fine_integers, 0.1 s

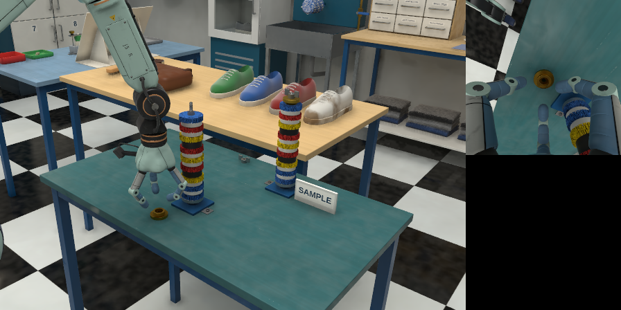R 393 -162 49, 2 1 -100, 100 -3 2, 49, tips 0 -38 140, 25 15 133, -26 15 133. Base. Camera -248 -930 612, 70 58 -41, 65 -76 2
39279,-16170,4942,22514,21789,312,4855,0,-3785,13989,2494,1455,13307,-2609,1502,13285,0,0,0

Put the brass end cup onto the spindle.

39420,-16105,4359,22403,21935,14,3944,0,-2790,13346,2401,1413,13273,-2443,1427,13314,8,-21,0
